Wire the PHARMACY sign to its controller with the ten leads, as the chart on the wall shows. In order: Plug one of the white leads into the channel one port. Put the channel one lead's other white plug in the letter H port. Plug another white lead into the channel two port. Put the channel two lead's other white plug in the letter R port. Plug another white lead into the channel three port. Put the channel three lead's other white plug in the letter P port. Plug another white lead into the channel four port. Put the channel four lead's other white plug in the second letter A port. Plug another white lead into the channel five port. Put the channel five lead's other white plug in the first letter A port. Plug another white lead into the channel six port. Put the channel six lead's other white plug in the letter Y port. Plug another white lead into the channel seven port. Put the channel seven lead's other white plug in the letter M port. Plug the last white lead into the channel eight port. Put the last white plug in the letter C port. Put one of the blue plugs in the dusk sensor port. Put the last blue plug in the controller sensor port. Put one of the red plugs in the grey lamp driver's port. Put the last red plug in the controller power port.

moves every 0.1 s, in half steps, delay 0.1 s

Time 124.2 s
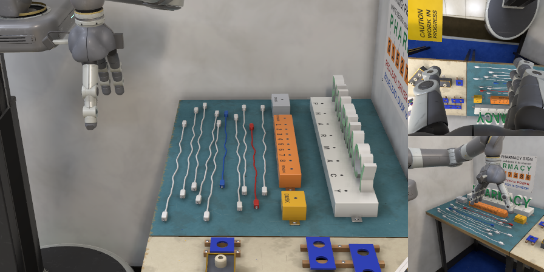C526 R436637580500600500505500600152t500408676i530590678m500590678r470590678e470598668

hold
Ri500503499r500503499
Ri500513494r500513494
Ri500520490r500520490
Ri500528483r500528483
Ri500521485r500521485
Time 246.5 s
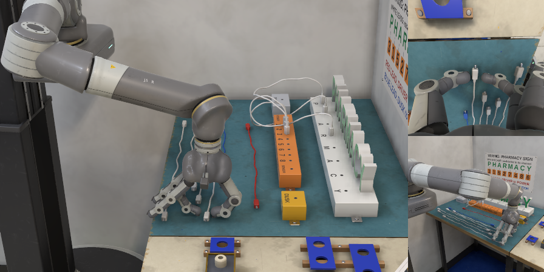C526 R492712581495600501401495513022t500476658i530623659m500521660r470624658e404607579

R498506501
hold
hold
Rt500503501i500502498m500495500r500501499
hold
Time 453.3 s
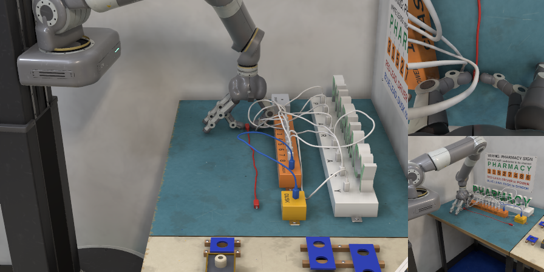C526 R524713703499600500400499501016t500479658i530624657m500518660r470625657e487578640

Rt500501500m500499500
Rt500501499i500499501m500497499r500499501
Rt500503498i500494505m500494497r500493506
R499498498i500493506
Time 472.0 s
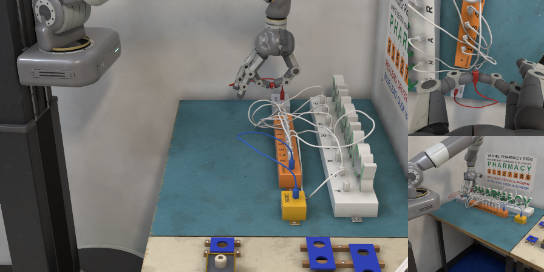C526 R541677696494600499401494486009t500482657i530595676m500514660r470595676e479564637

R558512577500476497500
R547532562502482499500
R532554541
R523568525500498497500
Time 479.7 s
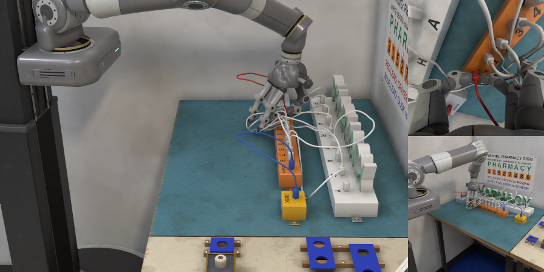C526 R551702699492600503411494455006t500483657i530595676m500512660r470595676e490589639

Rt500495501i500526483m500507500r500523487
Rt500494501i500523484m500509500r500517489
Rt500494501i500518485m500509501r500514489
Ri500512489m500505501
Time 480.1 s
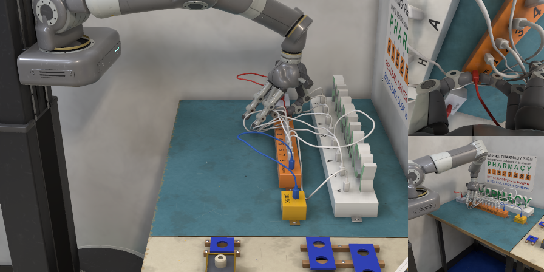C526 R551702699492600503411494455015t500479658i530619662m500517660r470616664e490589639

Rt500499500i500503497m500501500r500506495
Ri500498502m500499500
Ri500496504
hold
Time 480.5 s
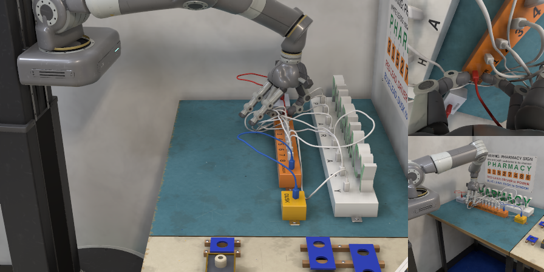C526 R551702699492600503411494455022t500476658i530627654m500522660r470625657e490589639

hold
R504472492
R509444485
R512424480506500488500e471456464
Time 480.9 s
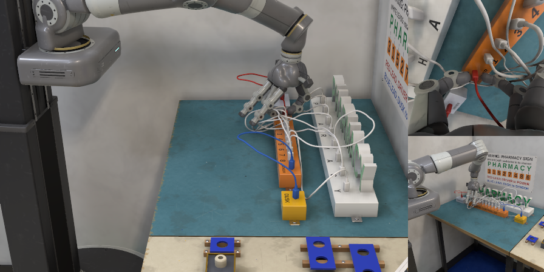C526 R552700698492600503411494455021t500477658i530625657m500521660r470625657e489588639

R515414480513502474500e453446438
R516408482518504465500e435436424
R517408486522504457500e426444419
R519410488524502453500
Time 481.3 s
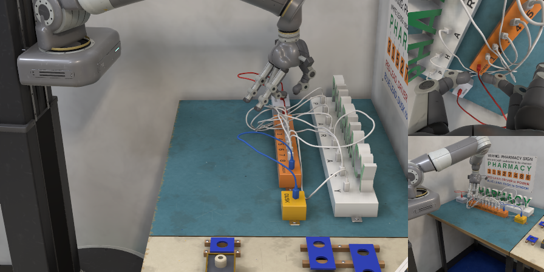C526 R555684695505599509411509456021t500477658i530625657m500521660r470625657e480575627

R520408487526502452500
R517404489524504456500
R514402492521502463500e427468453
R509402495514500476500e443474466
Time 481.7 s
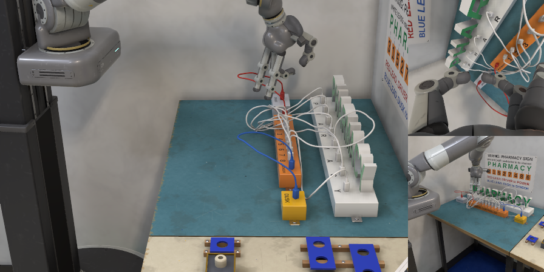C526 R560660692543586527421550464021t500477658i530625657m500521660r470625657e462564613

R506404495507500487500e459474484
R504420499e472478494
R501442502e483486498
R500470500
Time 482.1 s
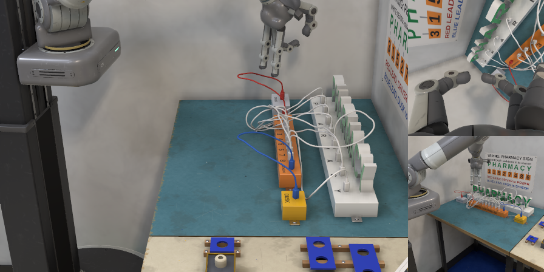C526 R562639692554578532429562468021t500477658i530625657m500521660r470625657e452558608

R502492499
hold
hold
R491508489507514505500
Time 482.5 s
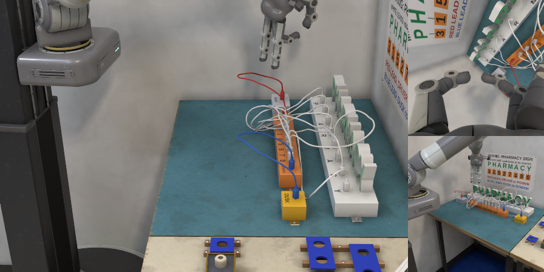C526 R562636692553578532428562468021t500477658i530625657m500521660r470625657e451557608

R481514476513528510500
R471518467517536512500
R469522461521544514500
R468524459522546515500e466460514
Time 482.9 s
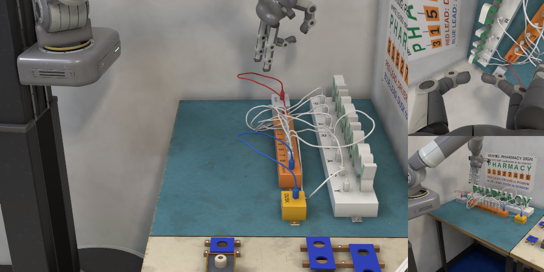C526 R558638687554579529421559487021t500477658i530625657m500521660r470625657e447552609

R468524459521546514500e470464516
R468524459520546515500e473462521
R468524459521546517500e476464524
R468524459521546517500
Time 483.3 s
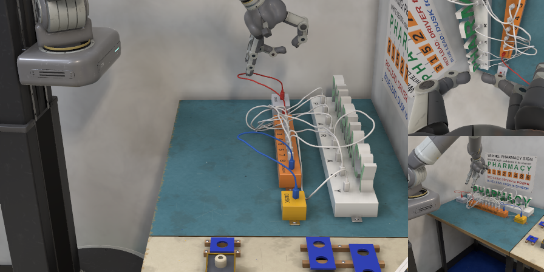C526 R551644678555580523417549527021t500477658i530625657m500521660r470625657e440543613

R468524459521546517500
R468524459522546515500
R468524459522546515500
R468522459521546517500
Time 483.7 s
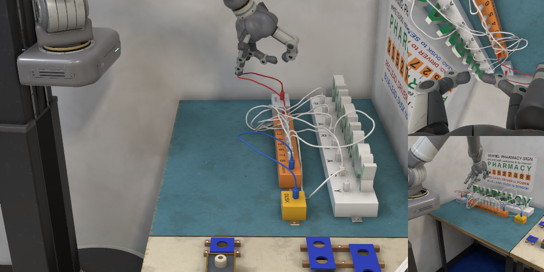C526 R544649669553583518429532563021t500477658i530625657m500521660r470625657e435536619

R469524461521544517500
R471524460520544515500
R471524460520544515500
R475518469517536512500
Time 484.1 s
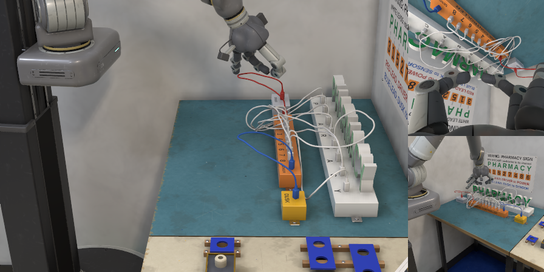C526 R537655659548586514453512588021t500477658i530625657m500521660r470625657e432533622

R483512478512524509500
R491506489505512506500
hold
R500500500500500500500
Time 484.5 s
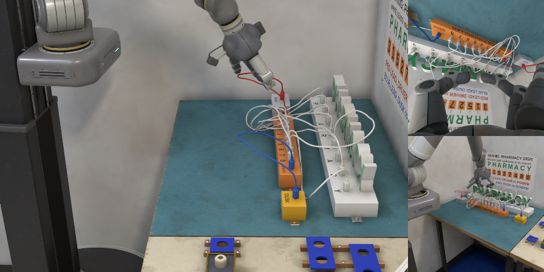C526 R533657654545588513472500596021t500477658i530625657m500521660r470625657e430532622

R500500500
hold
hold
hold
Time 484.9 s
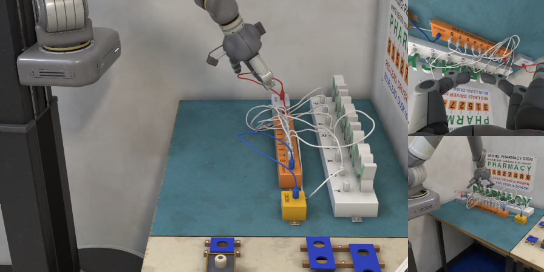C526 R533657654545588514472500596021t500477658i530625657m500521660r470625657e430532622

hold
hold
hold
hold
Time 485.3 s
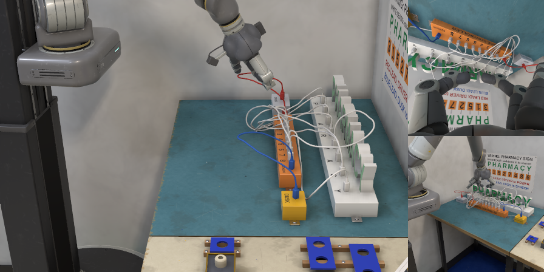C526 R533657654545588513472500596021t500477658i530625657m500521660r470625657e430532622

hold
hold
hold
hold
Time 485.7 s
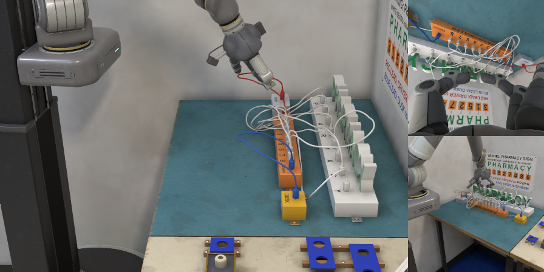C526 R533657654545588513472500596021t500477658i530625657m500521660r470625657e430532622

done
